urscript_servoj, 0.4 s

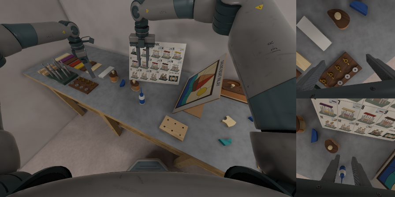R joints 112 3 -114 67 -60 80 63, 686 30 220, -1 0 -100, -11 -99 0, 36. L joints 105 42 -115 67 -74 80 -40, 731 411 138, 0 0 -100, -88 -47 0, 125. Torso joints 740. Base. Head 0 52. Camera 133 2 579, 62 0 -79, 0 -100 0
servoj([1.9586, 0.0542, -1.9848, 1.1654, -1.0516, 1.3973, 1.0924]) # right
rq_move(183) # right
servoj([1.8253, 0.7277, -2.0107, 1.1693, -1.2925, 1.3970, -0.7024]) # left
rq_move(6) # left
set_torso([0.740])
set_base([0.000, 0.000, 0.0000])
set_head([-0.0005, 0.9017])

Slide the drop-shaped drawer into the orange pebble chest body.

servoj([1.8446, -0.1134, -2.0453, 1.0096, -1.0559, 1.3088, 1.4153]) # right
servoj([1.8261, 0.7275, -2.0108, 1.1712, -1.2926, 1.3973, -0.7004]) # left
set_base([0.000, 0.000, 0.0002])
